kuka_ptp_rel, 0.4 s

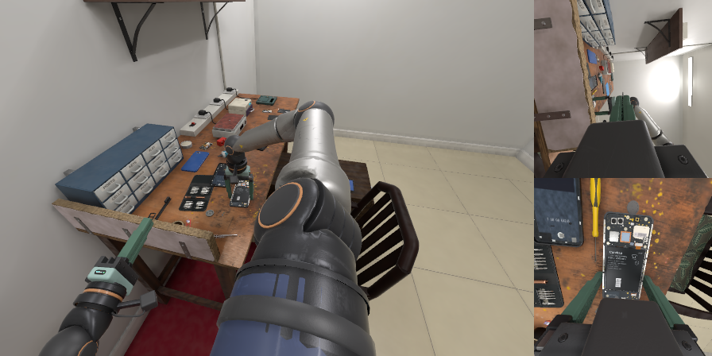R joints 47 92 -79 80 -82 59 -112, 293 -607 12, 0 0 -100, -99 -14 0, 73. L joints 57 -2 -88 78 -115 -5 -99, 398 -297 199, 18 -98 1, -1 1 100, 1. Torso joints 322. Camera 60 -82 591, 18 -74 -65, -97 -24 0

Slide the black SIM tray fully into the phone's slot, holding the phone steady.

R: PTP_REL {A1 1.11, A2 2.34, A3 1.92, A4 3.87, A5 -1.32, A6 2.23, A7 -0.86}
R: GRIP(63.7)
L: PTP_REL {A1 -0.09, A2 0.09, A3 0.10, A4 0.15, A5 -0.03, A6 0.06, A7 -0.09}
L: GRIP(0.1)
